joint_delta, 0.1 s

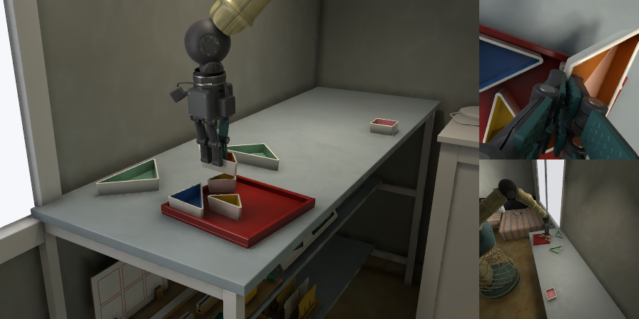R joints 131 6 23 95 -36 -46 44, 789 -92 96, 1 -8 -100, -11 -99 7, 3. Torso joints 613. Base. Camera 266 721 436, 47 -82 -34, -87 -50 0

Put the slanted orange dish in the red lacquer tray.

R517465512533520520541498 B500500500
